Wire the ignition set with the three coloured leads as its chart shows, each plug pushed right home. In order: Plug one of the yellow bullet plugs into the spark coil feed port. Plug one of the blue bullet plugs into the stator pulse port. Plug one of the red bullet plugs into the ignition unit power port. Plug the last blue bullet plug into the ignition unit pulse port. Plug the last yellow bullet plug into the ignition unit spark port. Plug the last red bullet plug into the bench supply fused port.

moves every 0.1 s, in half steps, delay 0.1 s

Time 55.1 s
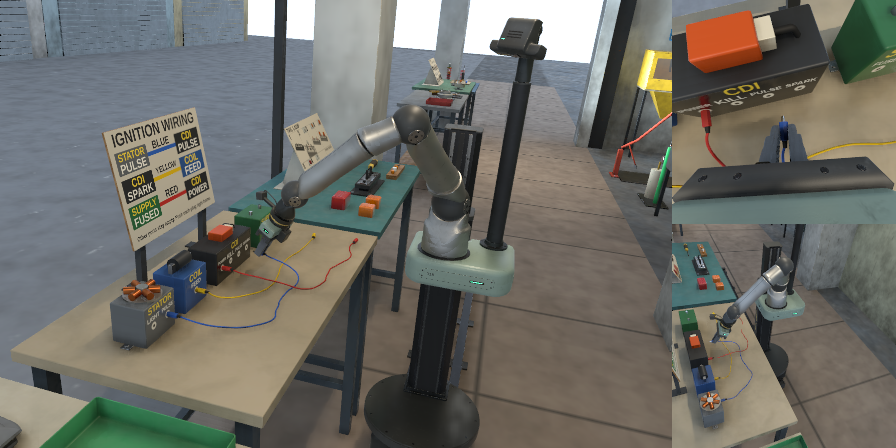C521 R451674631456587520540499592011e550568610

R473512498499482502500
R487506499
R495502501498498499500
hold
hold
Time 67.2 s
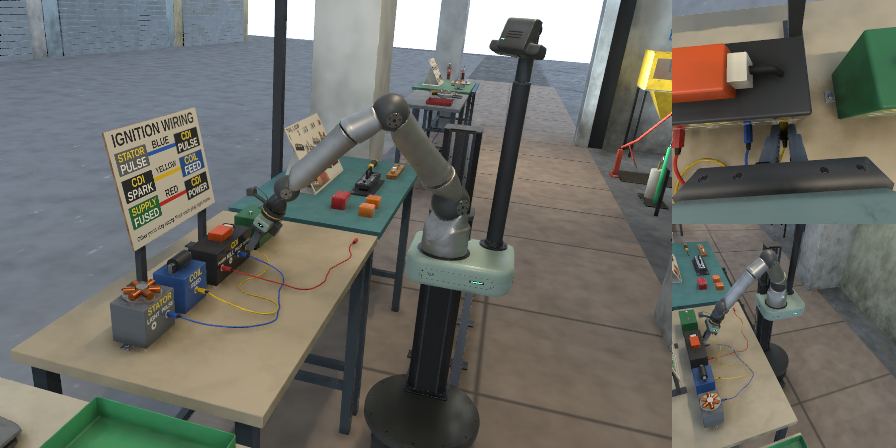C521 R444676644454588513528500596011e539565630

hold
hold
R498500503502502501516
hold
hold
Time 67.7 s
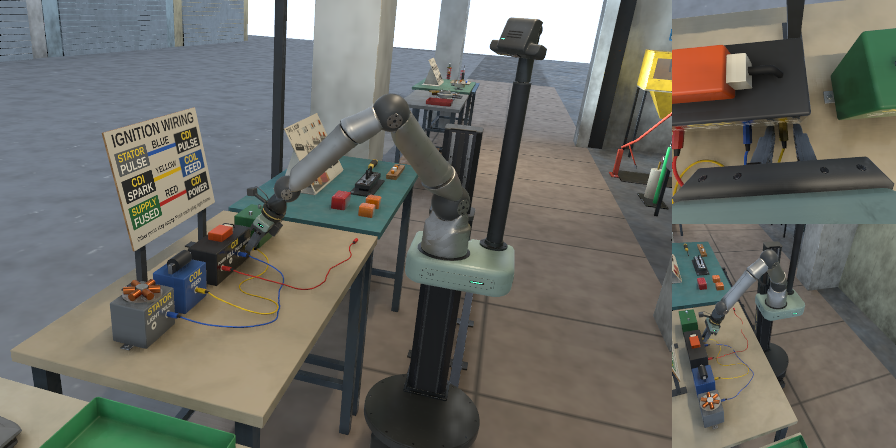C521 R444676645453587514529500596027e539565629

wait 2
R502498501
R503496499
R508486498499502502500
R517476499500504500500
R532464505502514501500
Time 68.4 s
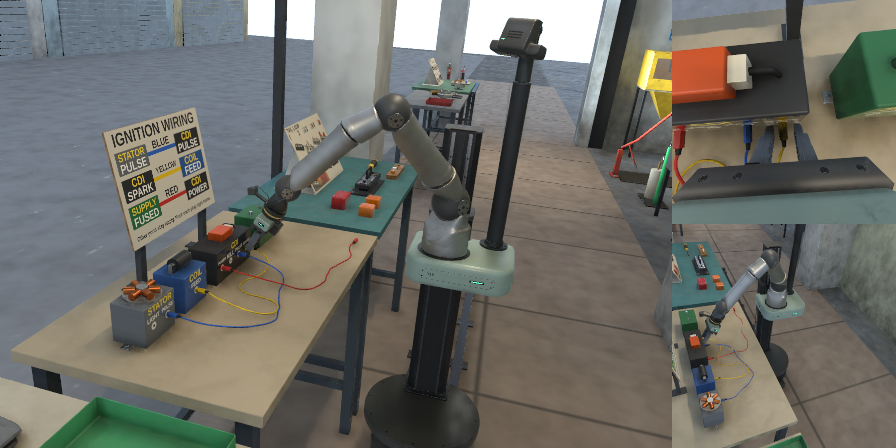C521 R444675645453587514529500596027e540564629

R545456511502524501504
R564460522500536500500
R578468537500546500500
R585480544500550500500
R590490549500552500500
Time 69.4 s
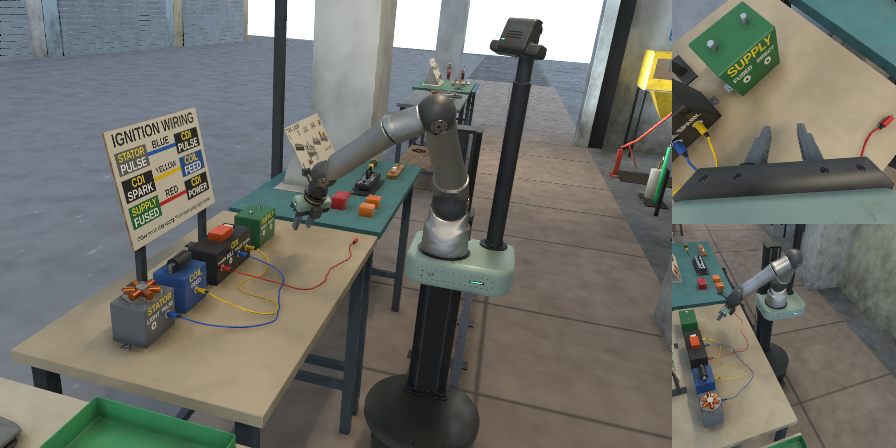C521 R483664664475587543587501550036e566561609

R589514553503550499500
R586518554501552498500
R585520553500552500500
R582522554500550500500
R581526551500548500500
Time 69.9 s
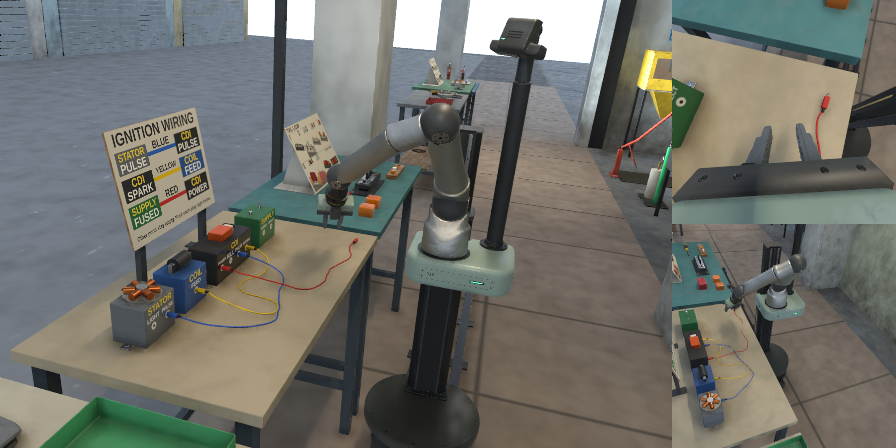C521 R507668679497586550600501503034e567565603

R571528549500544500500
R559528542500538500500
R541524534501524498500
R524518522501512498500
R513510510500506500500
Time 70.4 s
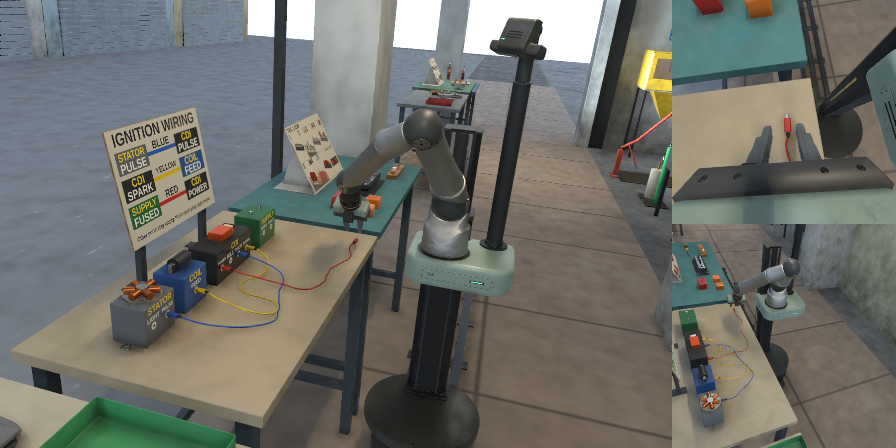C521 R525675691515586548594501467034e556570604

R504504505
hold
hold
hold
R500504500
R500510500500500500496
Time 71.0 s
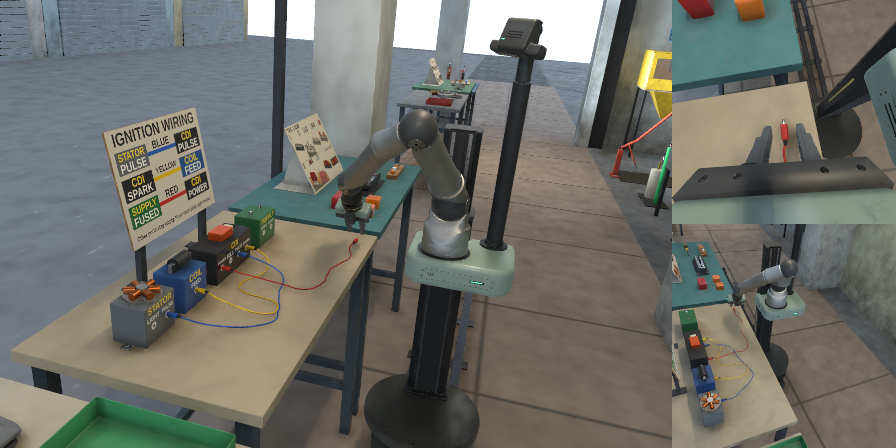C521 R526677693517586548593501464034e554570605

R498524499498500499500
R497536501
R497536501499498497500
R500528500
R500516500
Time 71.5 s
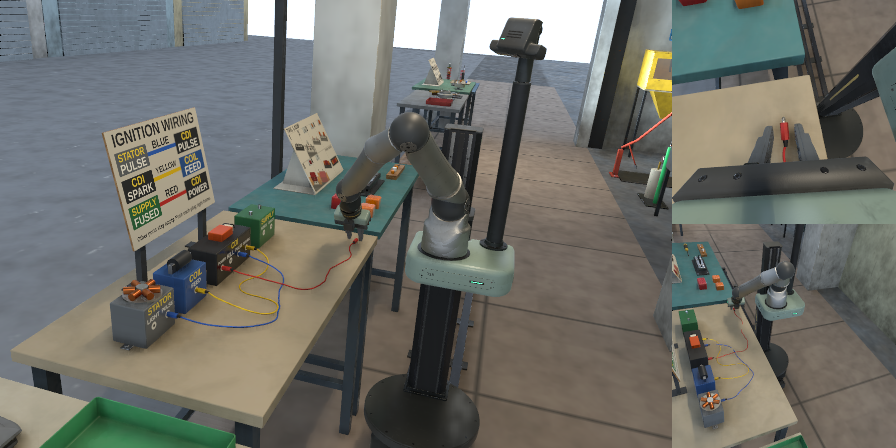C521 R526684693518586547594500465030e549573606

R500506500499500502503
hold
R500500500500500500495
R498500499500500500467
hold
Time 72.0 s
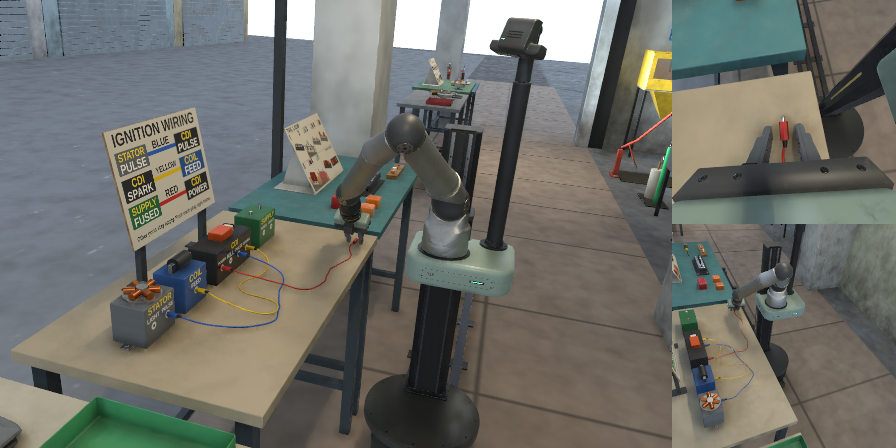C521 R526686693517587547594500465028e547573607

hold
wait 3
R500498500
R500494500
R498484499500496500500
R494472499500490500500
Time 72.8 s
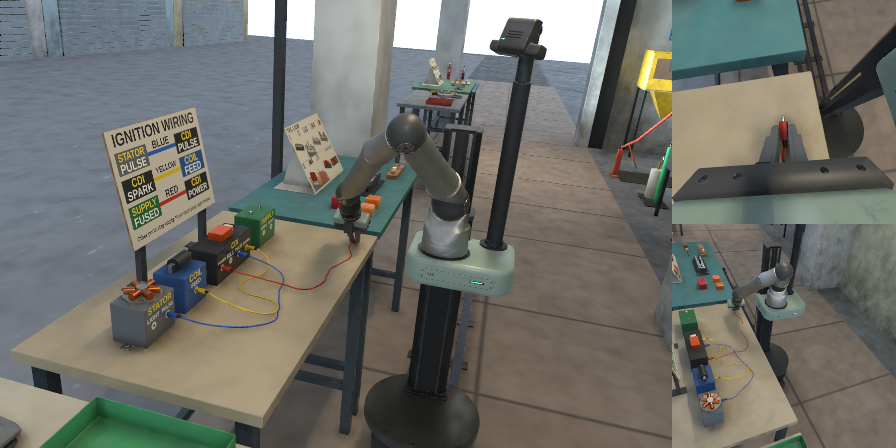C521 R526685693517587547594500466011e548573606

R480458495500476500500
R467450489501464498500
R450454482501454498500
R436464478500448500500
R427474475500448500500
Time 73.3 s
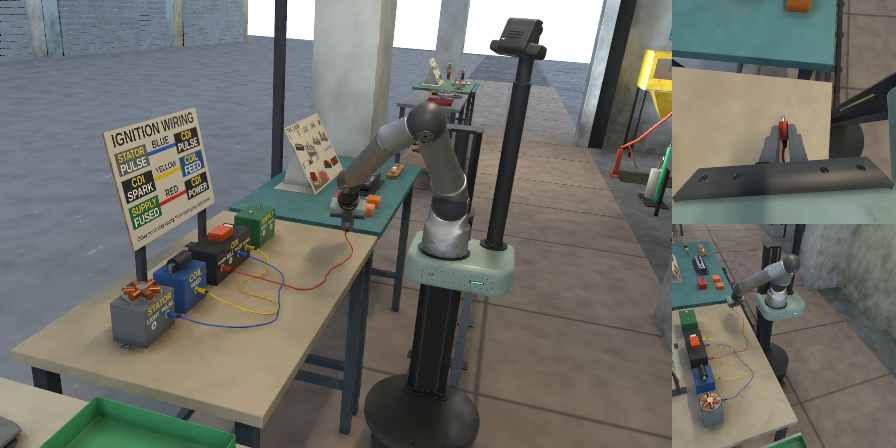C521 R517673689502587550600500496011e559565607

R423484473500448500500
R420490471500446500500
R420494473499446502500
R420500473499448502500
R419504475499446502500
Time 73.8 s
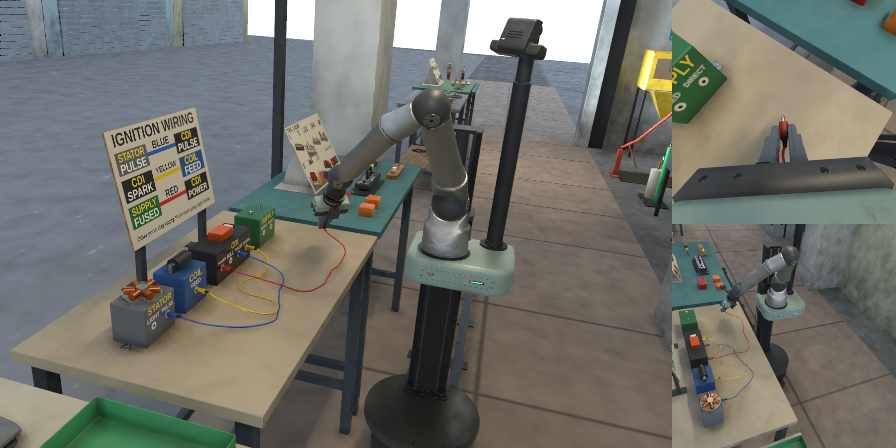C521 R495670682478587545589499546011e563558615

R419506475498446499500
R420508478498448499500
R419512479499446502500
R421514483499446502500
R427516489497452501500
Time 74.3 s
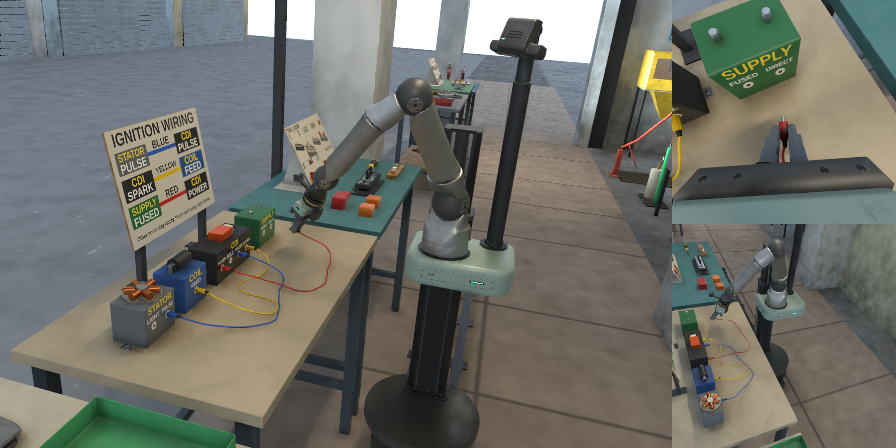C521 R473672675459587528555499583011e554554633

R436516494497460501500
R452512499499470502500
R468510499500482500500
R484508500498492499500
R495504501
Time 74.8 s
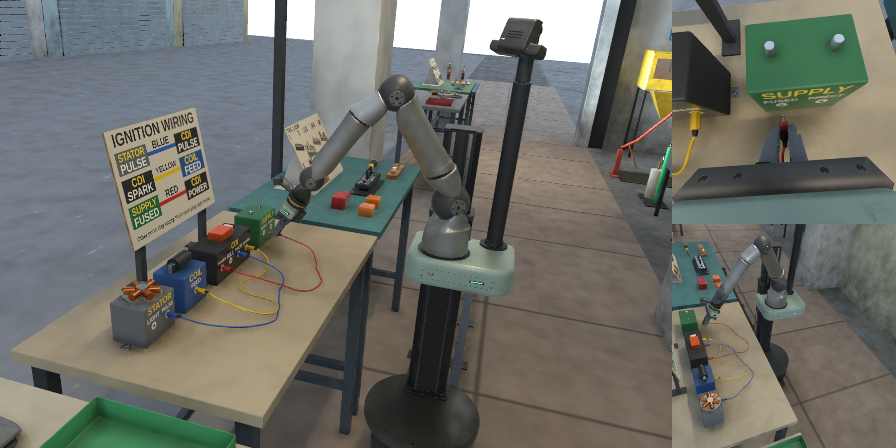C521 R459676674453587515529499596011e544555652

hold
hold
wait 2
R496502502
R492500502
R491500504
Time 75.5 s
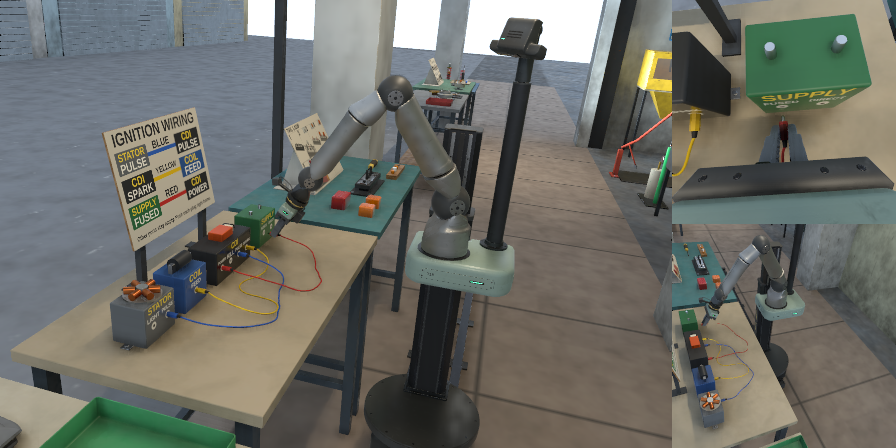C521 R459676674453587514529500596011e543556653

R491500504
R491500504
R491500504
R489500503
R489500503
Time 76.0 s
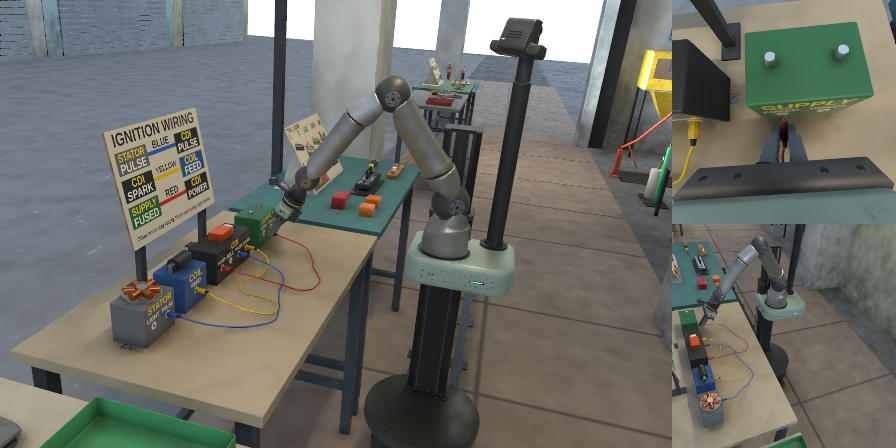C521 R456676675453587514529500596011e541556654

R488500504500500500500
R488500504
R485500505
R483500506
R480500507
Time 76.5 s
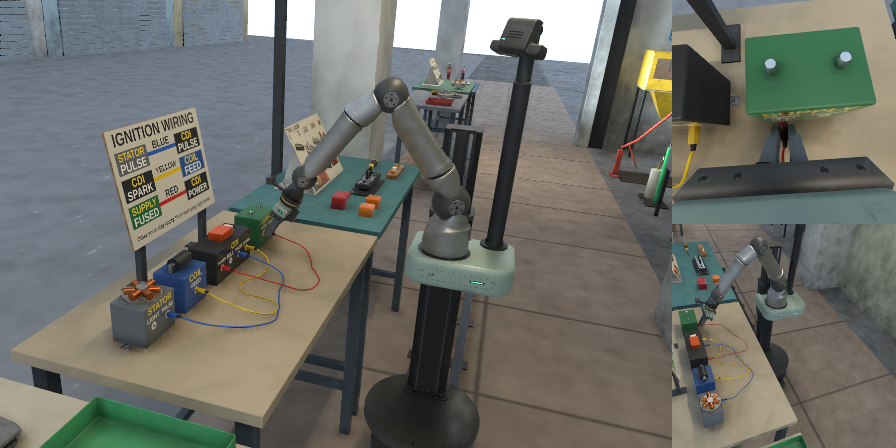C521 R454676676454588514529500596011e540557655

R481500508
R479500508
R497500501501500503500
hold
hold
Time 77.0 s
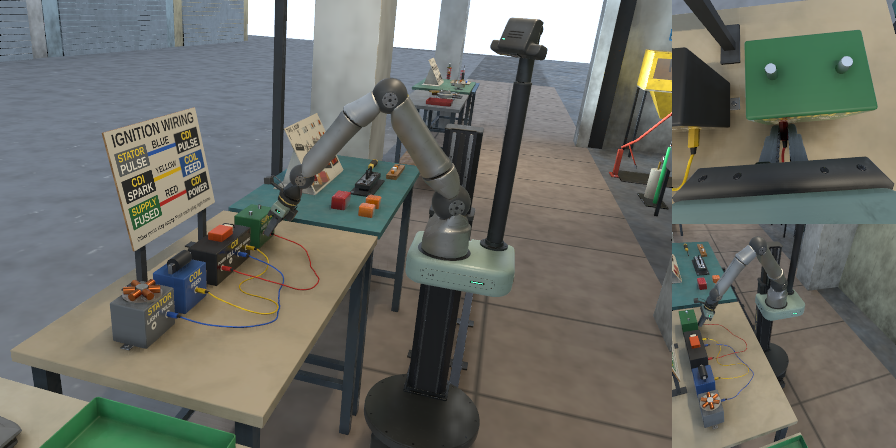C521 R453676676455588514529500596011e540557656

hold
hold
hold
R500500500500500500500
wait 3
R500500500500500500516
hold
hold
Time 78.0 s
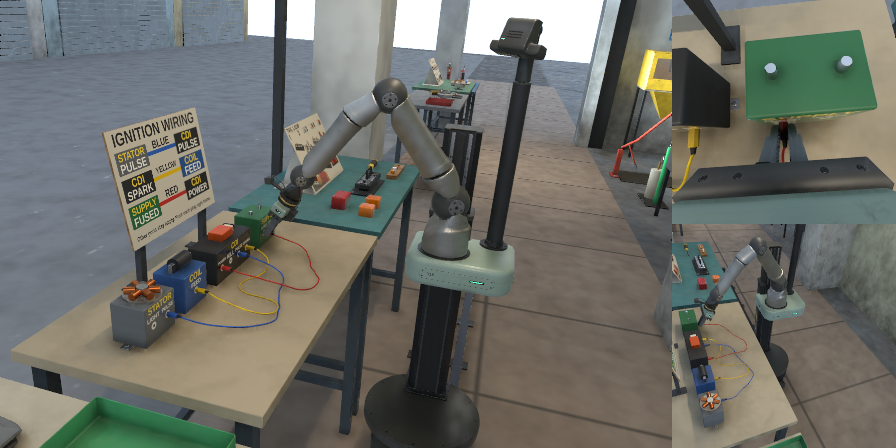C521 R453676676454588514529500596023e540557655

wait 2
R500498500
R500494500501500503500
R507484497
R517472491501500503518
R529450482501500503500
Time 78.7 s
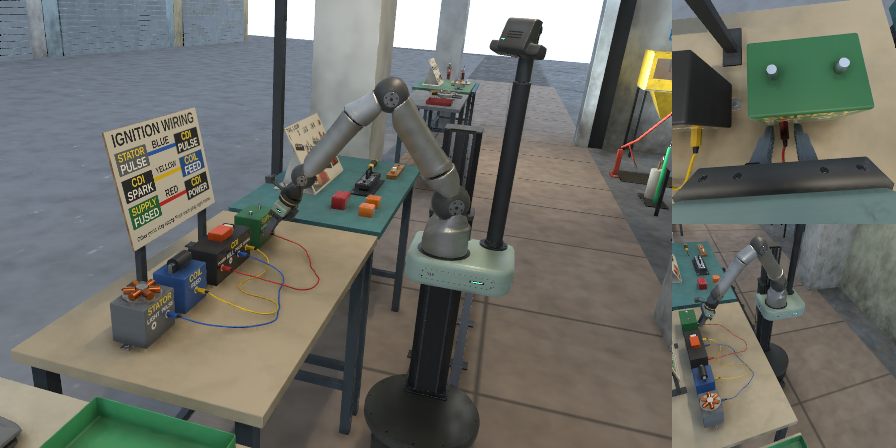C521 R454674676453587514529500596027e541556655

R539432470502500504540
R547420456503500507538
R553418443503500507535e602460475
R552418436503500507500e605464495
R550422437502500508503e599470517
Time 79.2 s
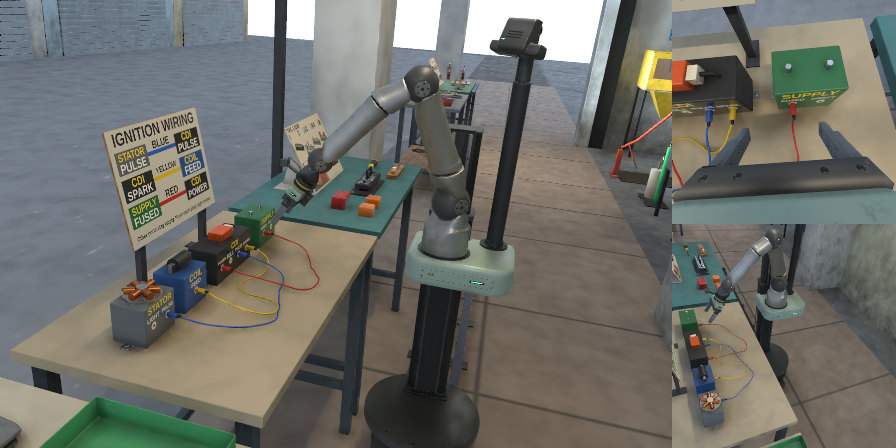C521 R465656666449585515528500596107e563546648

R542428441502500508500e586476535
R535436453501500505500
R522452467502502504500
R514470480
R506486490
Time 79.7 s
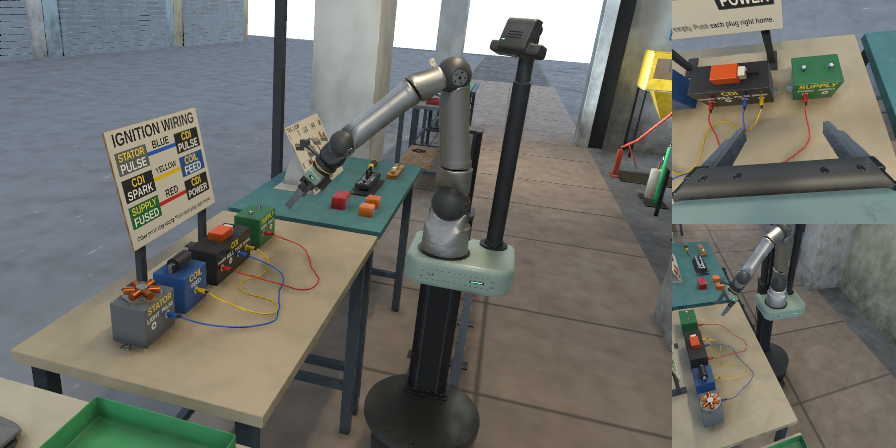C521 R476638652444581517529500596110e583541657

R501494498
R498498499
hold
hold
hold
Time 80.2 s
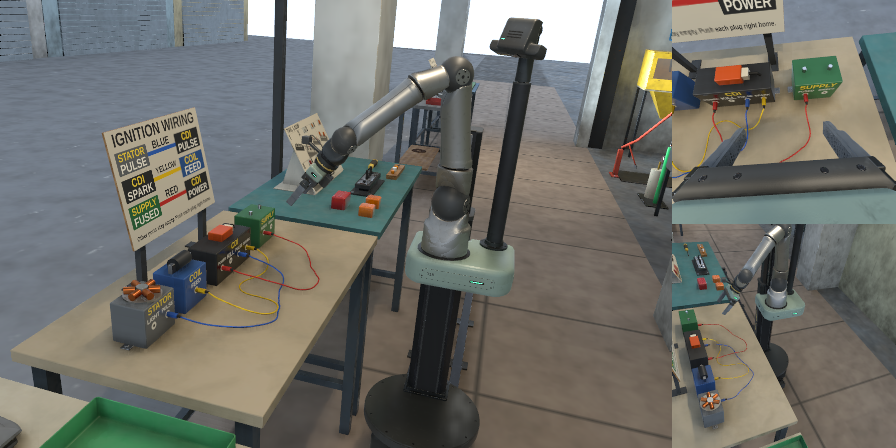C521 R477636651444581517529500596110e585540659

hold
hold
hold
hold
hold
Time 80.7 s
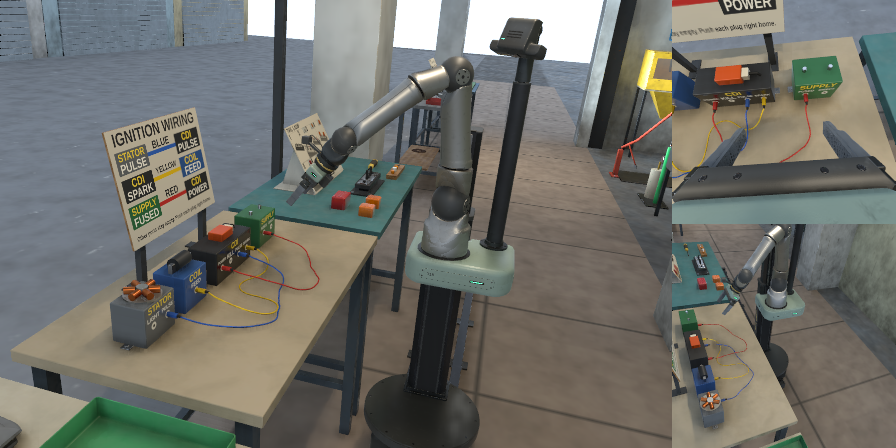C521 R477636651444581517529500596110e585540658

done
